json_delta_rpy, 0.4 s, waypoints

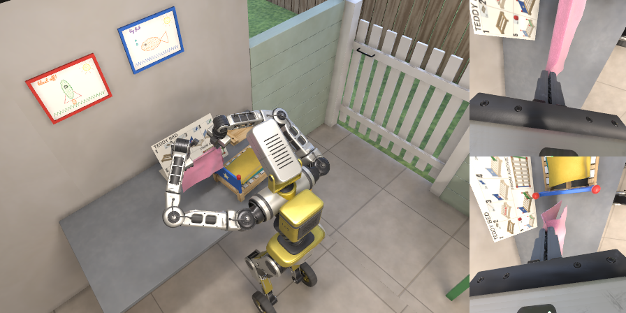R 433 84 432, 34 0 -94, -92 -21 -33, 2. L 435 282 429, 34 -1 -94, -94 1 -34, 2. Base. Camera -561 621 1606, 56 -36 -75, -60 -79 -7

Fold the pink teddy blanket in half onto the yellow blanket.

{"right": {"position": {"x": 8.0, "y": -15.2, "z": -0.5}, "rotation": {"roll": -0.2, "pitch": -0.1, "yaw": -0.2}, "grip": 0.03}, "left": {"position": {"x": 6.1, "y": -14.9, "z": 0.1}, "rotation": {"roll": 0.3, "pitch": 0.0, "yaw": 0.3}, "grip": 0.03}}
